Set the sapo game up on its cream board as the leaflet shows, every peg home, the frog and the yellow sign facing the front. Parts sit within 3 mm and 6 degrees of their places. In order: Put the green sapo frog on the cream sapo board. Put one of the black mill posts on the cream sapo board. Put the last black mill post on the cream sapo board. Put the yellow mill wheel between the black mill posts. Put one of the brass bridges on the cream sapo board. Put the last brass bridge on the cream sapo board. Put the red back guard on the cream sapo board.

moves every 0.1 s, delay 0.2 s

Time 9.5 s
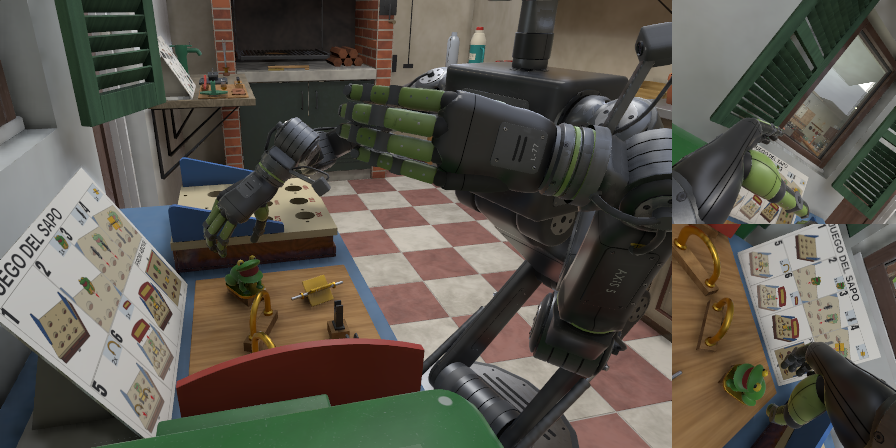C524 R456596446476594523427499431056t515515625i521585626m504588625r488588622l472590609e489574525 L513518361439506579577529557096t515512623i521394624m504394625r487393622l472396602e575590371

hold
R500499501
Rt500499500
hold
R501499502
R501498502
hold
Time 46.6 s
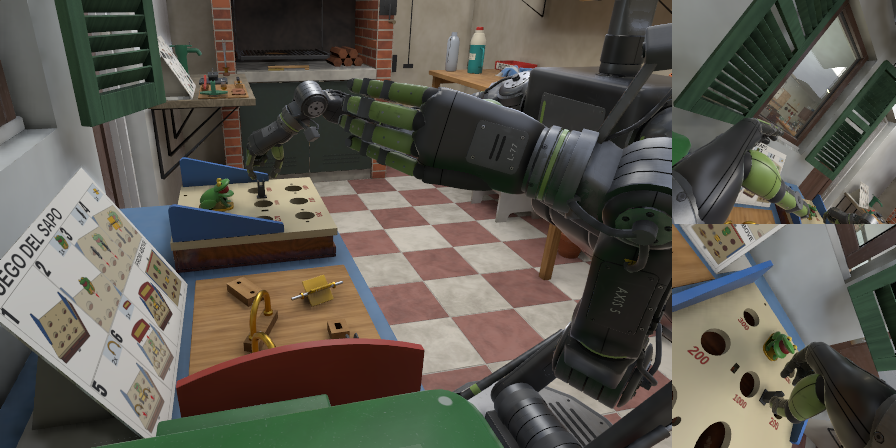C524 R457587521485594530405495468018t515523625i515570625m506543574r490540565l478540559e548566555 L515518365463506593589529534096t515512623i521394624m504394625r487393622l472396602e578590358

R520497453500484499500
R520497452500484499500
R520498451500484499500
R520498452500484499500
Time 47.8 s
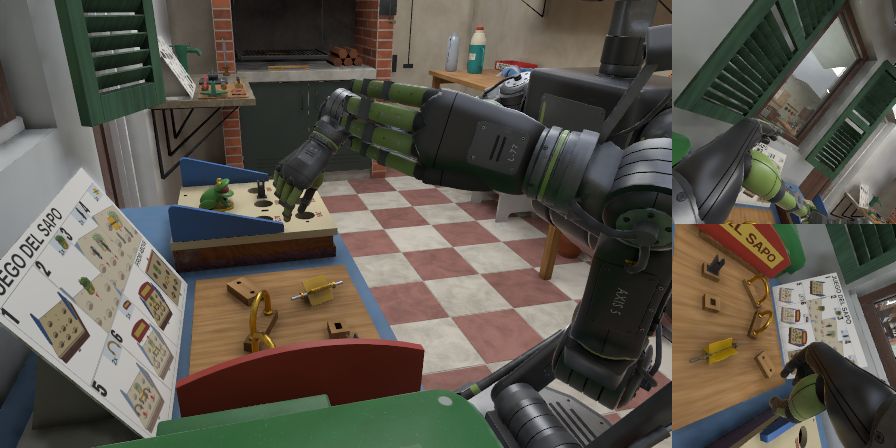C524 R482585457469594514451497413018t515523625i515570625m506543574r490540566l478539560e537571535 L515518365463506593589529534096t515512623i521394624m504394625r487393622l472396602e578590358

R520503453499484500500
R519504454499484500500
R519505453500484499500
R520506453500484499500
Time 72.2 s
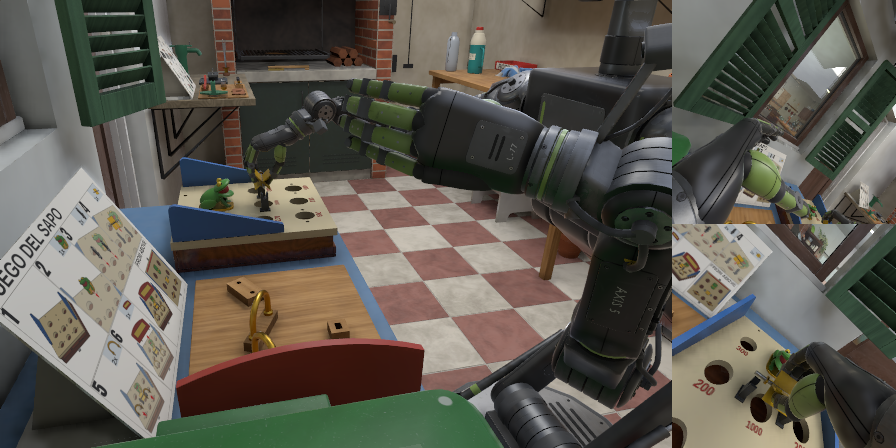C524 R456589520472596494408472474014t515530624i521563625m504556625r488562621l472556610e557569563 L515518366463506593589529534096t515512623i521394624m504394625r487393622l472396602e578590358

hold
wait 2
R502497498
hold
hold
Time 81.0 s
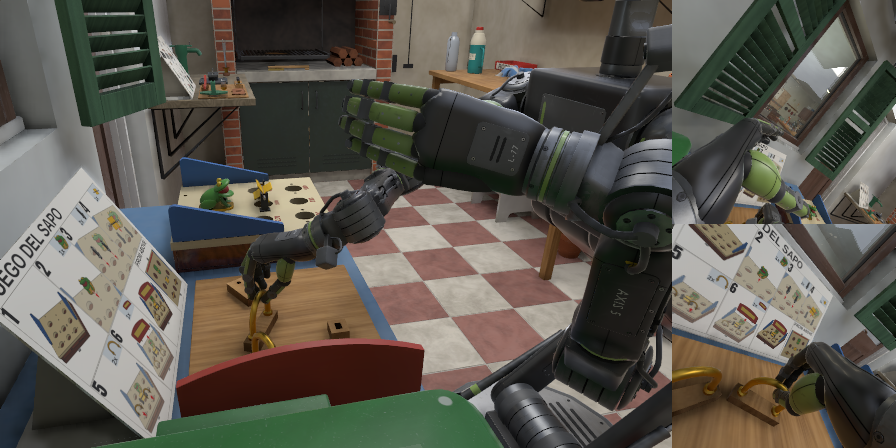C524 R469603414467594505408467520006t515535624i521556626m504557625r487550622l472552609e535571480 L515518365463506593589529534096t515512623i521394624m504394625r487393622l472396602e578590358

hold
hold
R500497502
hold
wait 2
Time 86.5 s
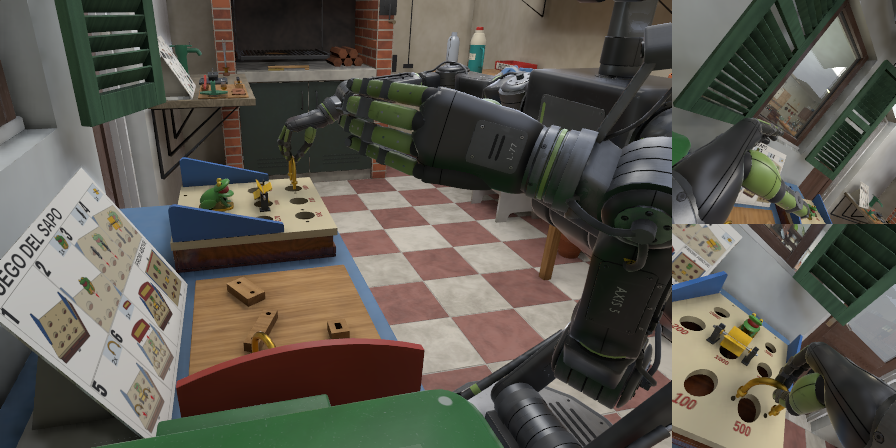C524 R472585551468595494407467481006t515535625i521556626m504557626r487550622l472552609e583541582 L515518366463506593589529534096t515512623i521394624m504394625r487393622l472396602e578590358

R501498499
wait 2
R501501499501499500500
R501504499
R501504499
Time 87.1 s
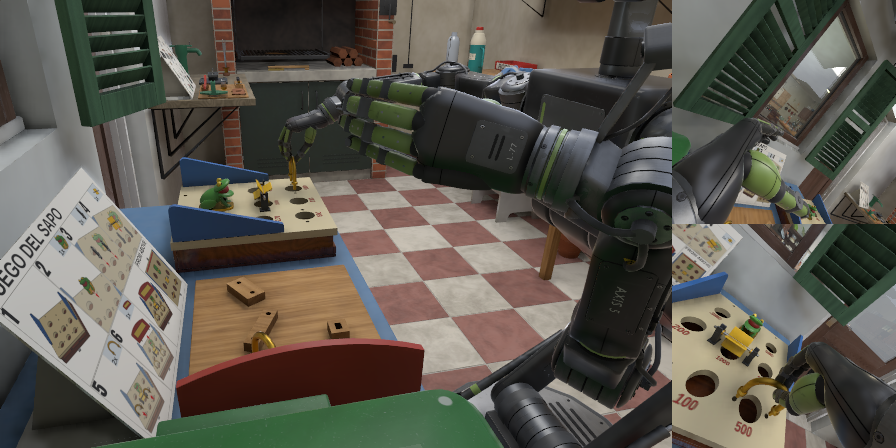C524 R472585550468595494407468481006t515535625i521556626m504557626r487550622l472552609e583541582 L515518366463506593589529534096t515512623i521394624m504394625r487393622l472396602e578590358

R501503499
R502503499
R502502499
R501500499
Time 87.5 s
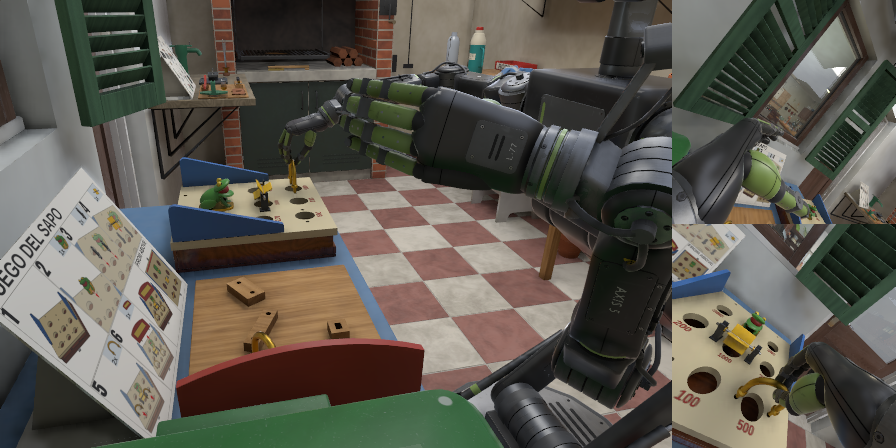C524 R472588550468595495408468480006t515535625i521556626m504557626r487550622l472552609e582541582 L515518366463506593589529534096t515512623i521394624m504394625r487393622l472396602e578590358

hold
hold
hold
R502501499
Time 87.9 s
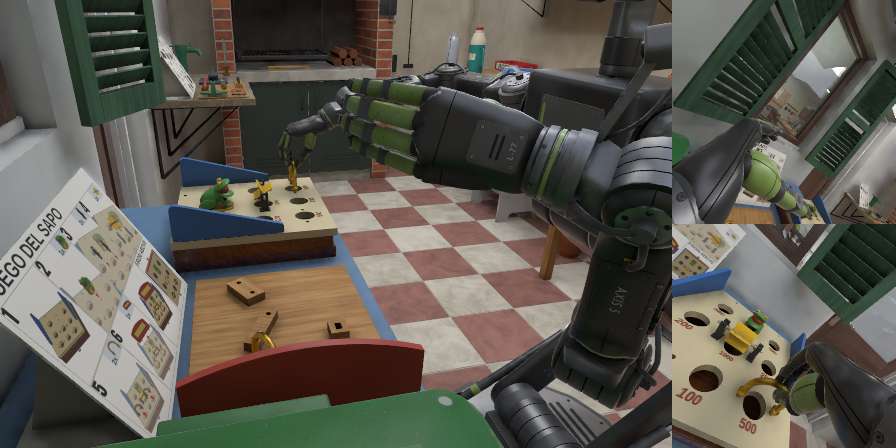C524 R472589550468595495408468480006t515535625i521556626m504557626r487550622l472552609e582541582 L515518366463506593589529534096t515512623i521394624m504394625r487393622l472396602e578590358

R502505499
R501506500
R501504500
R501501499
hold
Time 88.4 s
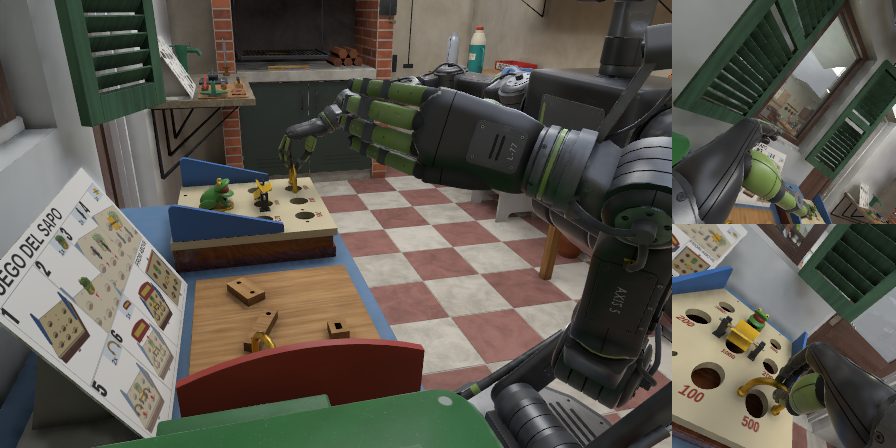C524 R472591550468595495408468480006t515535625i521556626m504557626r487550622l472552609e582542582 L515518366463506593589529534096t515512623i521394624m504394625r487393622l472396602e578590358

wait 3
R501500499
hold
hold
Rt501506498i500497499
Rt500502500i500499500m500499500
Rt500499500i500501500m500501500r500501500l500501500
Rt500497500i500503500m500503500r500504500l500504500
Rt500495500i500505500m500505500r500506500l500505500
Rt500490500i500511500m500510500r500518500l500517500
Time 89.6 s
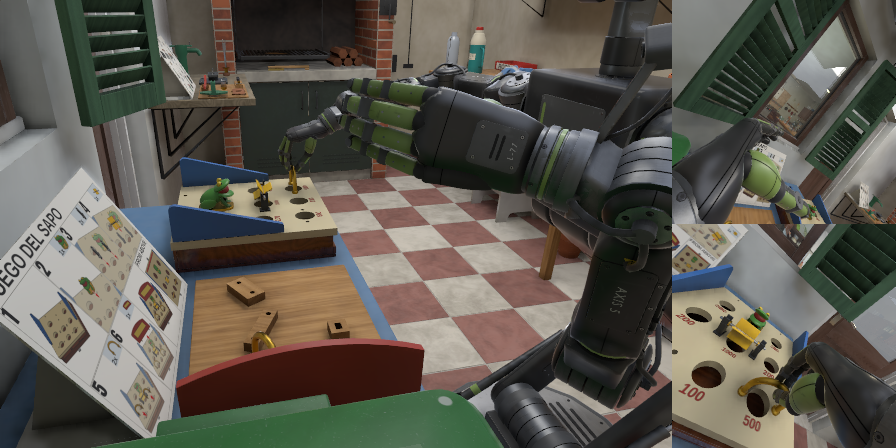C524 R472592550468595495408468480008t515535625i521557626m504558626r487550622l472552609e582542582 L515518366463506593589529534096t515512623i521394624m504394625r487393622l472396602e578590358

Rt500493500i500509500l500514500
Ri500505500m500505500r500511500
Rl500504500
hold
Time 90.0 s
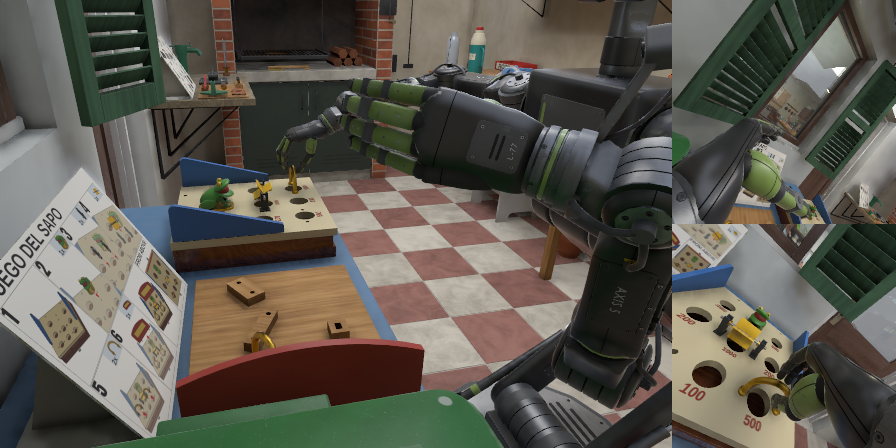C524 R472592550468595495408468480024t515527625i521566626m504566626r487565622l472566610e582542582 L515518366463506593589529534096t515512623i521394624m504394625r487393622l472396602e578590358

Rl500501500
hold
R501497499
R501489499
R501480498t500501500
R501475490500499500500
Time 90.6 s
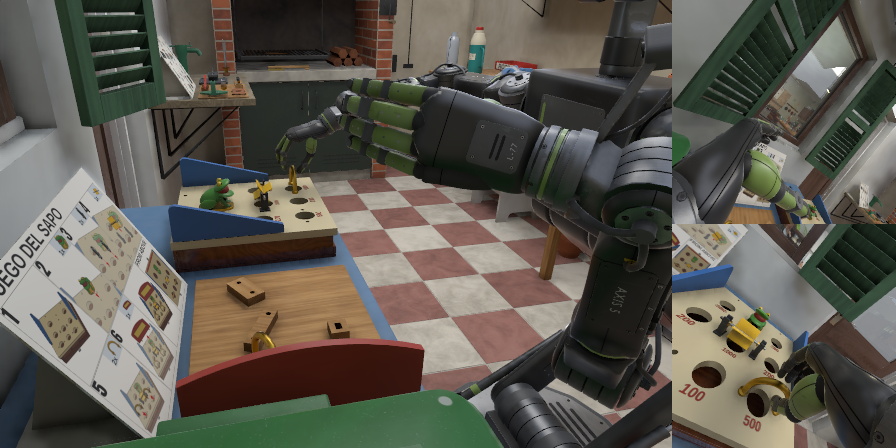C524 R472591550468595495408468480027t515526625i521567626m504567626r487568622l472570609e582542582 L515518366463506593589529534096t515512623i521394624m504394625r487393622l472396602e578590358

R501476479500498500500
R502480465500497500500
R502485453500497500500
R501490448500496500500
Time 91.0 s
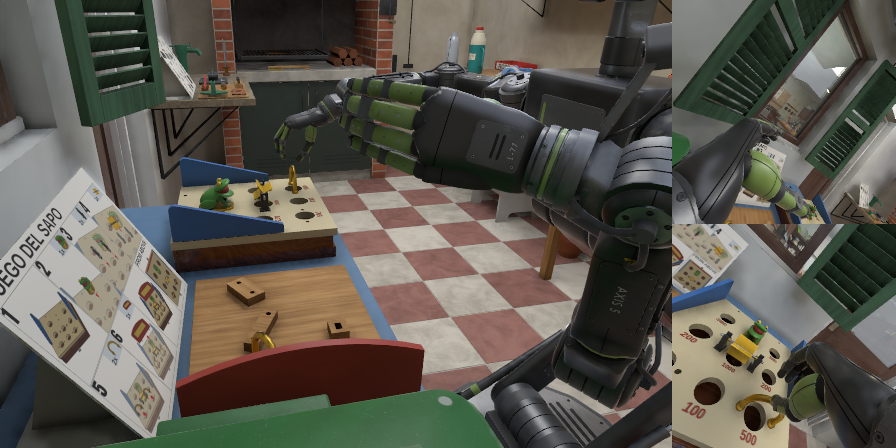C524 R473582544468595494408468478026t515526625i521567626m504567626r487568622l472570609e581541582 L515518366463506593589529534096t515512623i521394624m504394625r487393622l472396602e578590358

R501494447500496500500e477505491
R502496447499496501500
R502497447499496501500
R502500448500495500500
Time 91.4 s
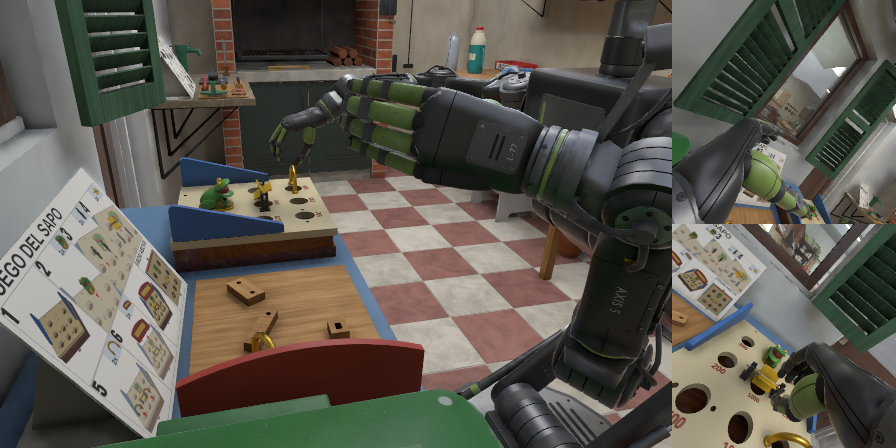C524 R473578522469595492409468473026t515527625i521567626m504567626r487568622l472570609e573543579 L515518366463506593589529534096t515512623i521394624m504394625r487393622l472396602e578590358

R502499447500495500500
R502500447500496500500
R502501448500496500500
R502502448499496500500
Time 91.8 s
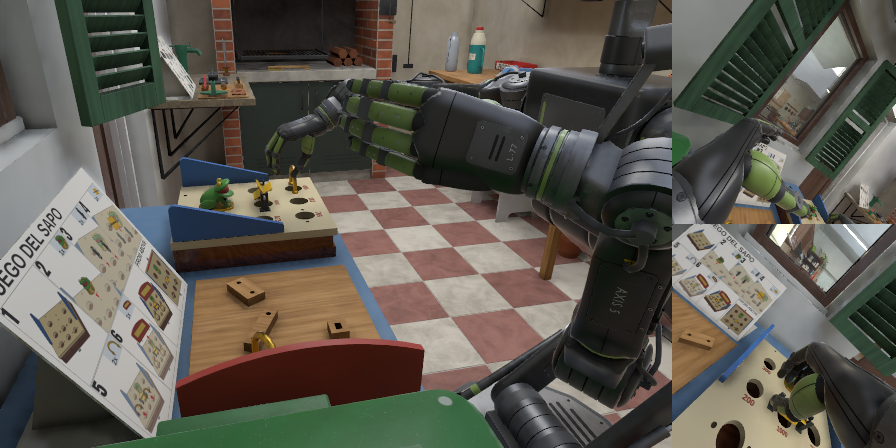C524 R474578499469594489412467467026t515527625i521567626m504567626r487568622l472570609e562548572 L515518366463506593589529534096t515512623i521394624m504394625r487393622l472396602e578590358

R502502448499496500500e472506473
R502504448500496500500
R502503448500496501500
R503505448500495501500
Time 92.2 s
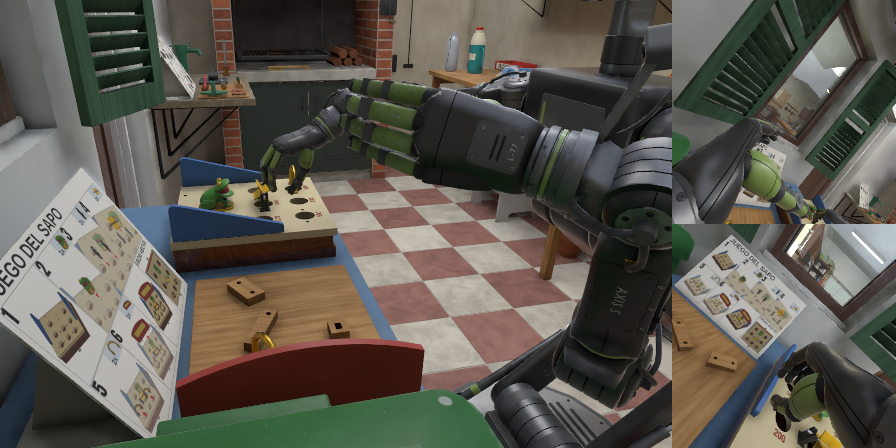C524 R474580476470594487414467462026t515527625i521567626m504567626r487568622l472570609e549552561 L515518365463506593589529534096t515512623i521394624m504394625r487393622l472396602e578590358

R502505449500495500500
R502505449500496500500
R502505449499496501500e482506461
R502506448499496501500e484504459
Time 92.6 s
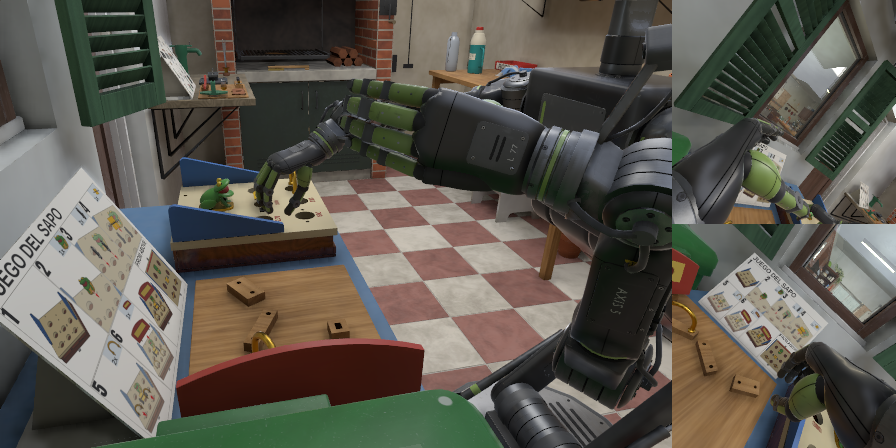C524 R474582454471595485416467456026t515527625i521567626m504567626r487568622l472570609e537556546 L515518365463506593589529534096t515512623i521394624m504394625r487393622l472396602e578590358

R502505449499496500500
R502505449500496500500
R502507450500496501500
R502507450499496501500
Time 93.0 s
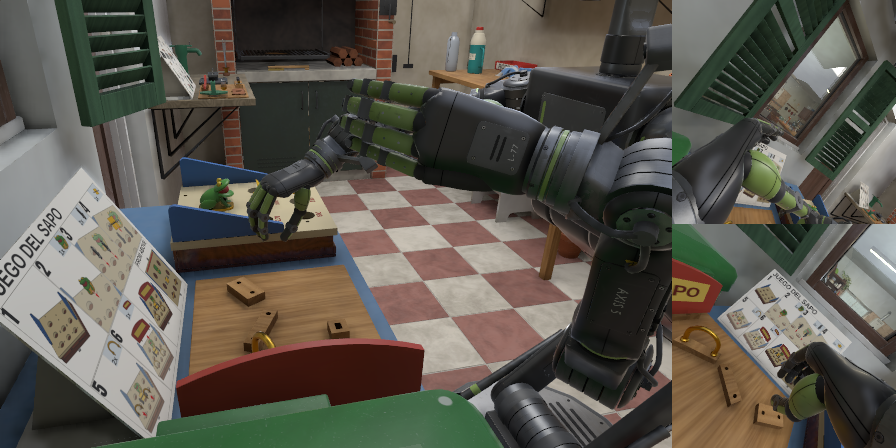C524 R475585428472594482419467451026t515527625i521567626m504567626r487568622l472570609e529559523 L515518365463506593589529534096t515512623i521394624m504394625r487393622l472396602e578590358

R502508450499496500500e497502456
R501508450499496500500e499499455
R501509451499496501500
R502510455500496501500
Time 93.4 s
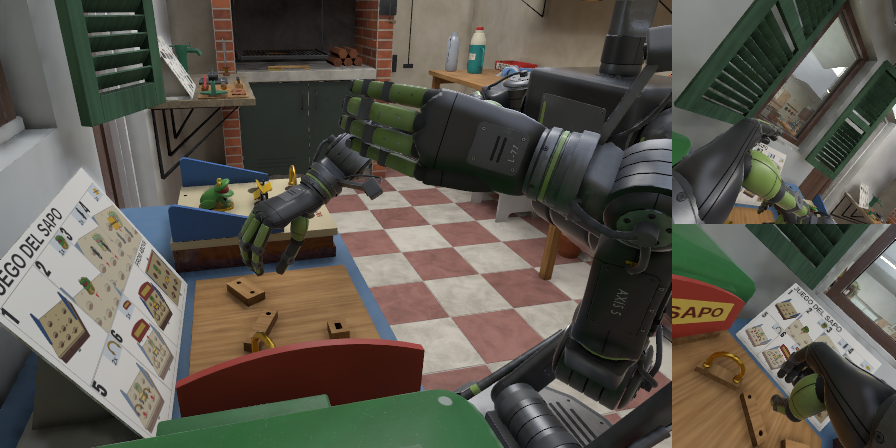C524 R475589408473594480422467446026t515527625i521567626m504567626r487568622l472570609e527560508 L516518365463506593589529534096t515512623i521394624m504394625r487393622l472396602e578590358

R502510461499496501500
R501510472
R501510483499499500500
R500506493
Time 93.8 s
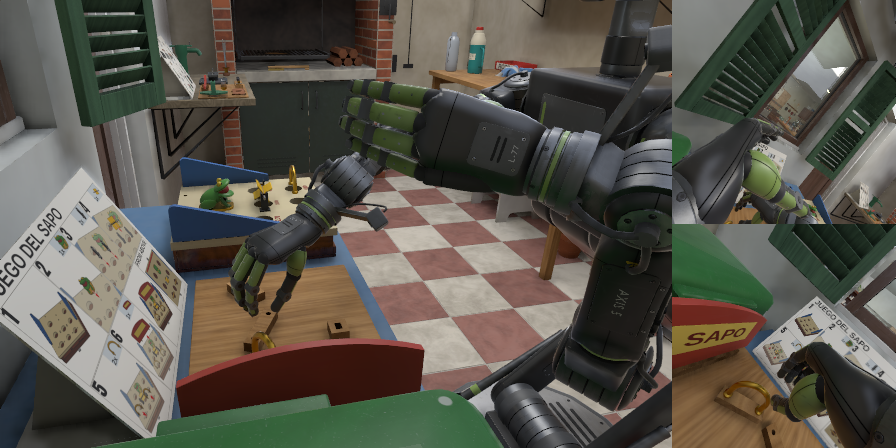C524 R476593389474594479426466442026t515527625i521567626m504567626r487568622l472570609e529560490 L516518365463506593589529534096t515512623i521394624m504394625r487393622l472396602e578590358

R500501499
hold
R501499501
hold
hold
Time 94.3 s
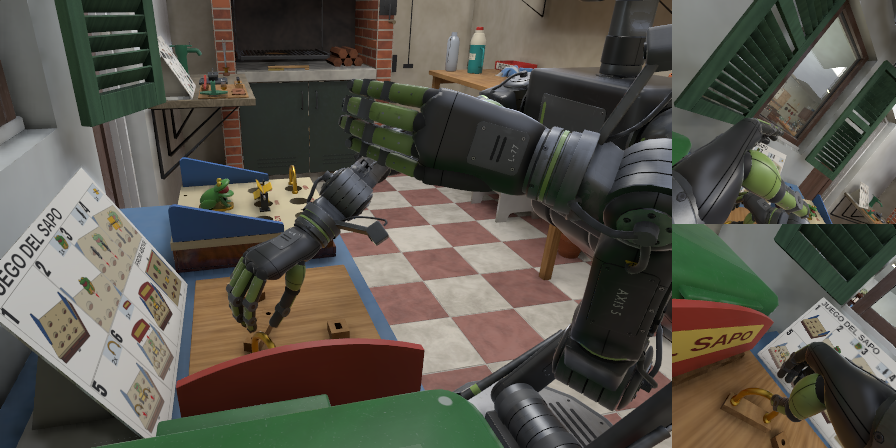C524 R476596385474594478426466442026t515527625i521567626m504567626r487568622l472570609e530562484 L516518365463506593589529534096t515512623i521394624m504394625r487393622l472396602e578590358

R501498502
R501498503
R500499503
hold
hold
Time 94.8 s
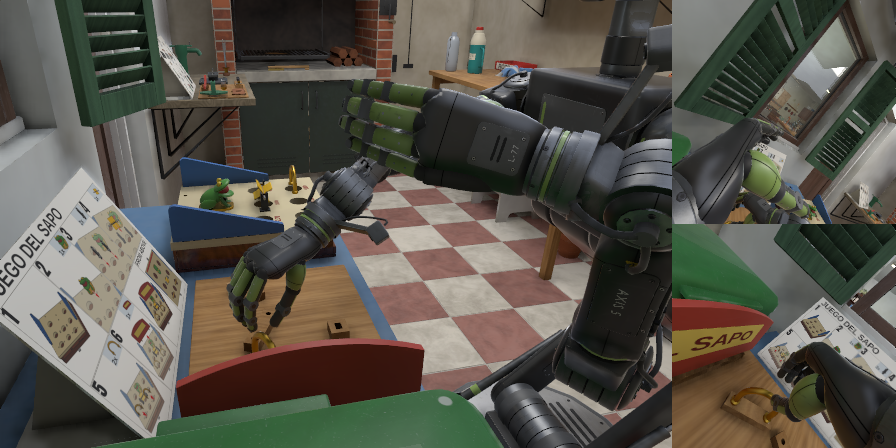C524 R476596386474594478426466442026t515527625i521567626m504567626r487568622l472570609e530562485 L516518365463506593589529534096t515512623i521394624m504394625r487393622l472396602e578590358

hold
R501507501
R501516501500499501500
R501517501
R501512501e501502498
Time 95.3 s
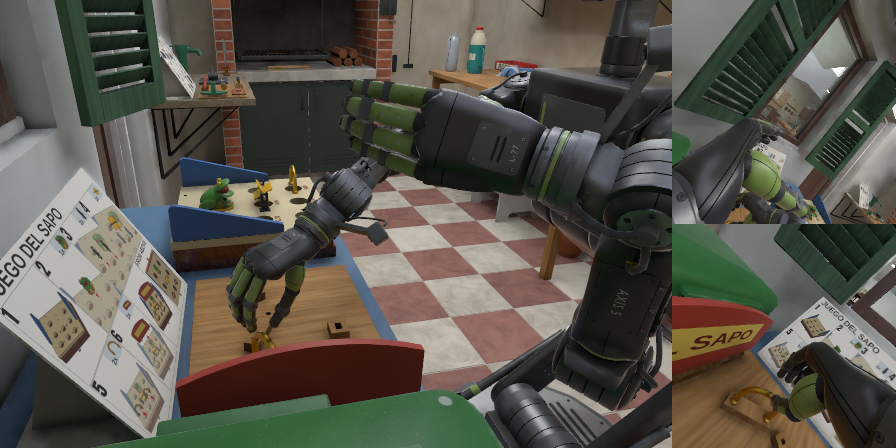C524 R476597386474594478426466442026t515527625i521567626m504567626r487568622l472570609e531562485 L516518365463506593589529534096t515512623i521394624m504394625r487393622l472396602e578590358

R501506501e500499498
Re500500498
hold
Rt500506500i500494500m500494500r500494500l500495500
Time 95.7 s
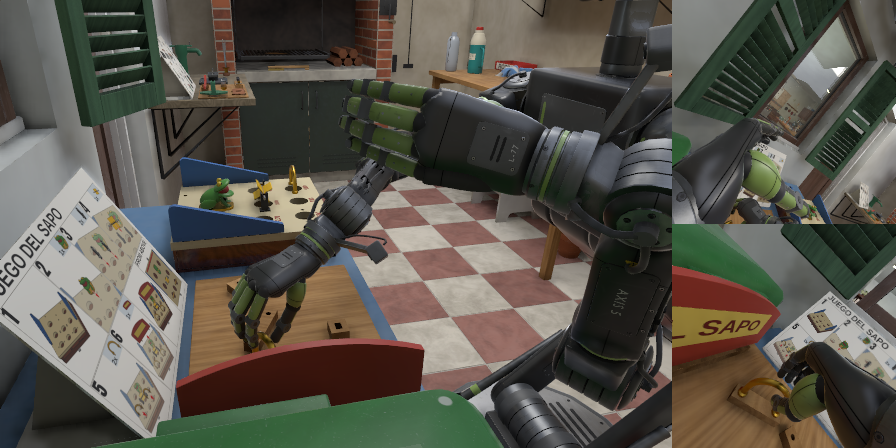C524 R476603386474594478427466441026t515527625i521567626m504567626r487568622l472570609e531564485 L516518365463506593589529534096t515512623i521394624m504394625r487393622l472396602e578590358

hold
Ri500493500m500494500r500494500l500494500
Rt500505500i500493500m500494500r500494500l500494500
Rt500505500i500493500m500494500r500494500l500494500
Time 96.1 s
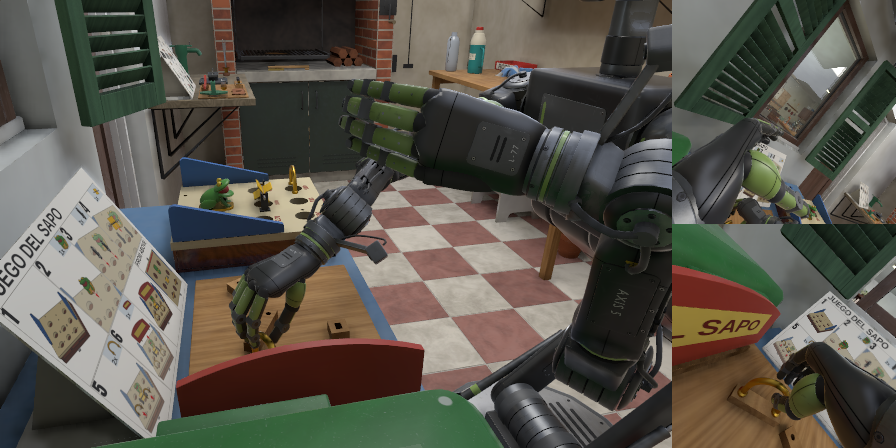C524 R476603386474594478427466441018t515530625i521563626m504563626r487564622l472566610e531564485 L516518365463506593589529534096t515512623i521394624m504394625r487393622l472396602e578590358

Rt500505500i500493500m500494500r500494499l500494500
Rt500500499i500497499m500494499r500494499l500494500
Rt500503499i500496499m500498499r500492500l501491500
Rt501508498i500495498
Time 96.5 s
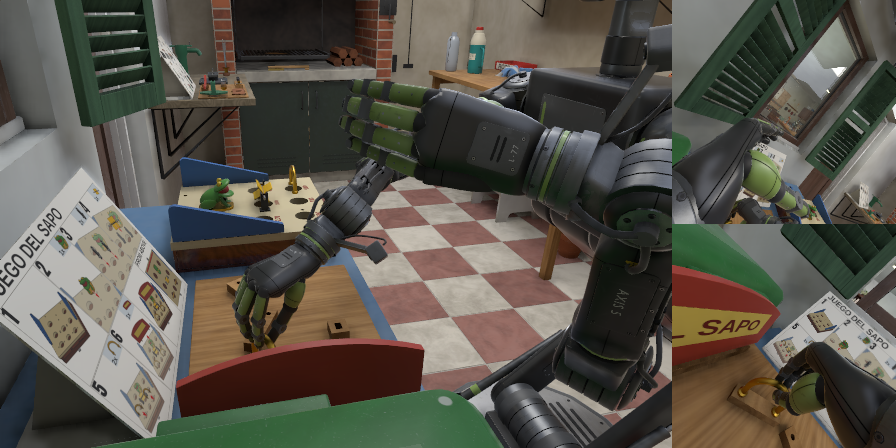C524 R476603386474594478427466441008t515534625i521557627m504557626r487557622l472559610e531564485 L516518365463506593589529534096t515512623i521394624m504394625r487393622l472396602e578590358

Rt501512497i500495498
Rm501498499
Rt501509498i500494498
hold
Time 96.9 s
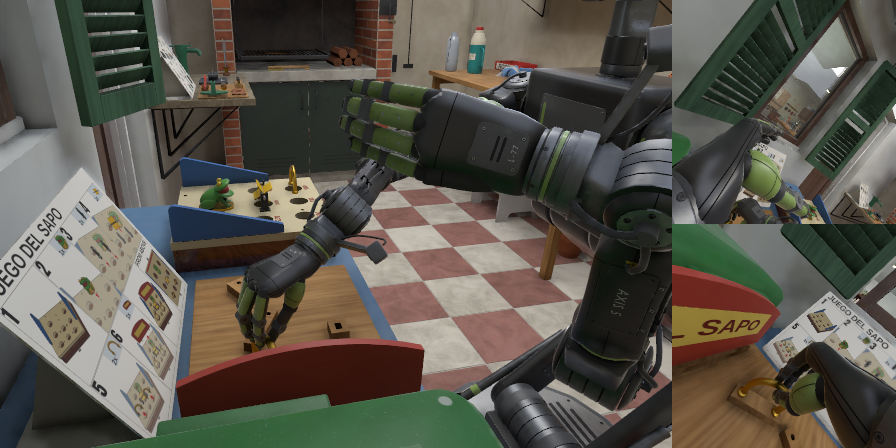C524 R476603386474594478427466441006t515535625i521556626m504556626r487549622l473551610e531564485 L515518365463506593589529534096t515512623i521394624m504394625r487393622l472396602e578590358

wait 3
R501498501
hold
hold
R501495501
R501491501
R501486501
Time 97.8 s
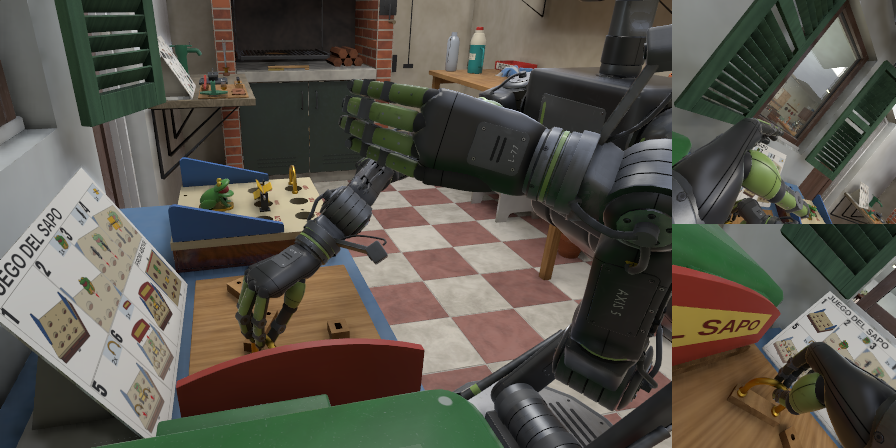C524 R476603386474594478427466441006t515535625i522556626m504556626r487549622l473550610e531564485 L515518365463506593589529534096t515512623i521394624m504394625r487393622l472396602e578590358

R501482501
R501476501
R500474501
R500481501
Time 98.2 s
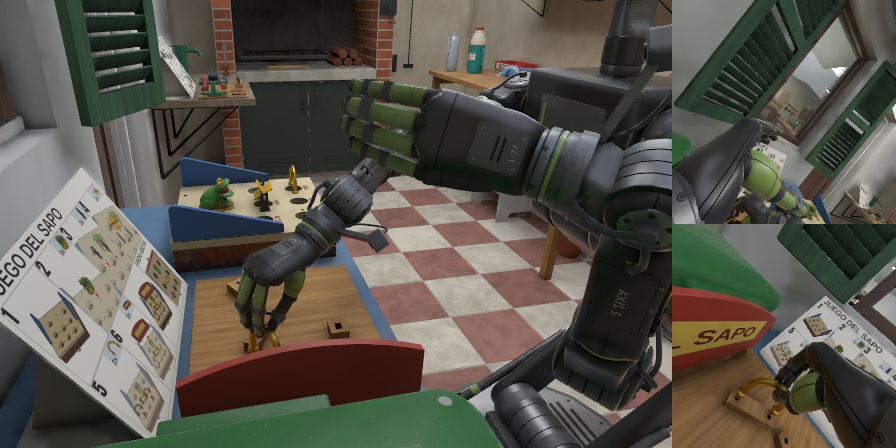C524 R476597386474594478427466441006t515535625i522555626m504557626r487549622l473550610e531562485 L516518365463506593589529534096t515512623i521394624m504394625r487393622l472396602e578590358

hold
hold
hold
R501498501
